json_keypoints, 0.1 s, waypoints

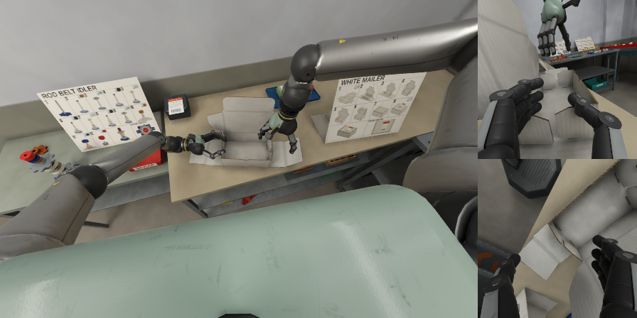R 446 -229 165, 1 1 -100, 76 65 1, 116, tips 0 -71 145, 23 63 147, 0 64 147, -23 65 147. L 512 -12 92, -21 -98 1, -95 20 -23, 39, tips 0 26 144, 23 -30 147, 0 -30 146, -23 -33 147. Base. Head -11 62. Camera 116 -12 695, 46 -9 -88, -18 -98 0
{"right": {"points": [444.7, -230.1, 285.1, 394.1, -273.4, 164.3, 497.4, -184.5, 166.0], "thumb": [0.0, -70.5, 144.8], "index": [23.0, 63.4, 146.6], "middle": [0.0, 63.5, 146.7], "ring": [-23.0, 65.2, 146.7]}, "left": {"points": [537.6, 105.6, 90.9, 484.3, -5.6, 84.8, 540.0, -17.6, 98.6], "thumb": [0.0, 26.2, 144.1], "index": [23.0, -30.4, 146.5], "middle": [0.0, -30.2, 146.2], "ring": [-23.0, -33.1, 146.9]}, "base": [0.0, 0.0, 0.000], "head": [-0.185, 1.080]}

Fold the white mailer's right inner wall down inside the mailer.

{"right": {"points": [435.4, -333.1, 300.4, 423.4, -371.0, 175.9, 475.2, -282.2, 186.8], "thumb": [0.0, -55.8, 145.1], "index": [23.0, 42.6, 146.6], "middle": [0.0, 43.0, 146.7], "ring": [-23.0, 45.3, 146.6]}, "left": {"points": [535.0, 107.8, 80.4, 479.4, -3.0, 73.4, 540.0, -16.0, 87.2], "thumb": [0.0, 31.8, 145.1], "index": [23.0, -30.6, 146.5], "middle": [0.0, -30.4, 146.2], "ring": [-23.0, -29.8, 146.5]}, "base": [-0.1, 0.5, 0.000], "head": [-0.194, 1.074]}
